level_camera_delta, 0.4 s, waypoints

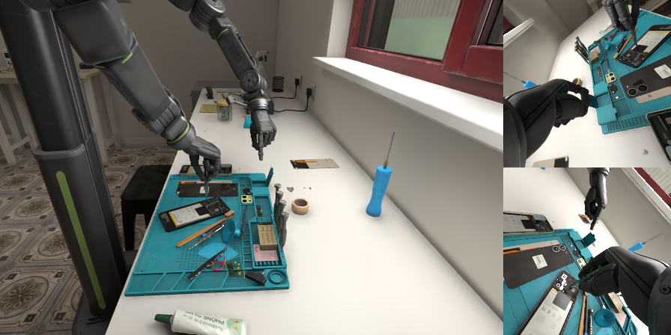R -104 330 600, -1 100 2, 87 0 50, 1, tips 11 32 104, 20 47 106, 5 45 105, -8 34 52, -18 34 47. L 26 338 781, -6 100 -1, -38 -1 92, 0, tips 28 -65 79, 24 -89 104, 5 -33 54, -8 -32 49, -18 -31 46. Base. Camera 1180, 1 45 89, 100 -2 0

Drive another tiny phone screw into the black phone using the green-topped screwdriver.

R499500500501413500499t501504499i499497499m500499500r500500500l500500500 L500500500500500500500t500500500i500497498m500500500r500500500l500500500 B500500500
